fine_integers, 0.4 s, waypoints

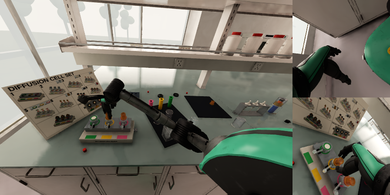R 549 -97 977, 0 4 -100, 100 3 0, 34, tips 15 22 124, 24 71 126, 6 71 125, -10 40 62, -21 40 56. L 131 312 419, -13 16 -98, -99 7 14, 96, tips 15 12 123, 21 -106 124, 4 -106 125, -13 -107 122, -28 -104 102. Base. Head -32 28. Camera 122 -48 1344, 70 -47 -54, -53 -85 5
54901,-9730,97672,-21652,-22423,-396,3397,1456,2244,12417,2398,7140,12552,612,7142,12470,-967,4046,6249,-2146,3963,5645,13099,31241,41866,-21133,22835,3266,9600,1505,1203,12307,2109,-10570,12422,399,-10624,12529,-1252,-10689,12155,-2814,-10439,10221,0,0,0,-5578,4897

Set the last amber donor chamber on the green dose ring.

54901,-10439,100619,-21857,-22246,-346,3376,1473,2200,12417,2395,7148,12550,608,7109,12465,-966,4044,6522,-2084,3912,5892,13111,31232,41869,-21134,22833,3264,9600,1501,1201,12308,2111,-10566,12423,400,-10620,12530,-1255,-10689,12155,-2816,-10437,10223,2,0,3,-5578,4897
